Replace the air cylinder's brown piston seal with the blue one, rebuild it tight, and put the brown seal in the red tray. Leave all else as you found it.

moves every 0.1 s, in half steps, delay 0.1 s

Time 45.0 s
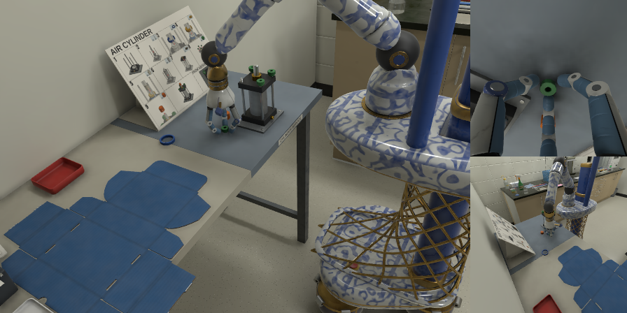C538 R474689525500600500413500550032t500475646i521512647m479512647e538576527

R500496500
R502476501
R503452502
R511426509500496500500
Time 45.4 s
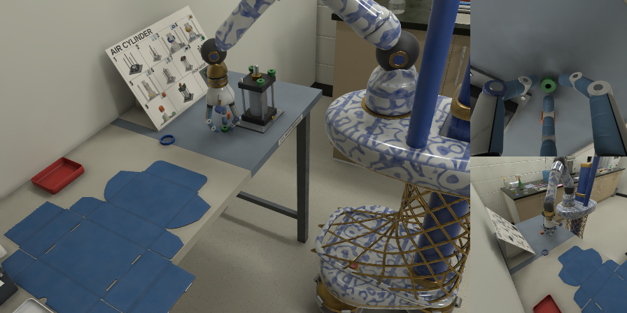C538 R474685525500600500413500550034t500475646i522513647m478512647e539575527

R516406515500492500500
R522394521500492500500
R524392525500492500500
R527394529501490498500
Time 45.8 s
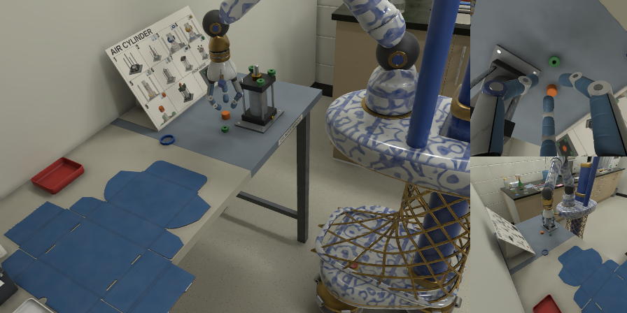C538 R478665529499600500411499546034t500475646i522513647m478512647e549566527

R530396531499488497500
R538406541499484497500
R548418552500480500500
R557442560500478500500
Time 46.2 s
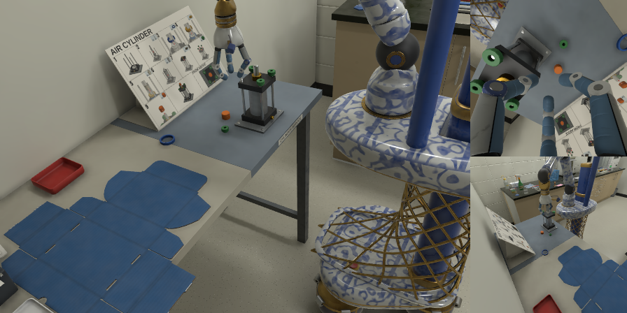C538 R487642538499600501406499534034t500475646i522513647m478512647e565556528

R561470560499478497500
R555514556499478497500
R544550547501482498500
R527560529501490498500
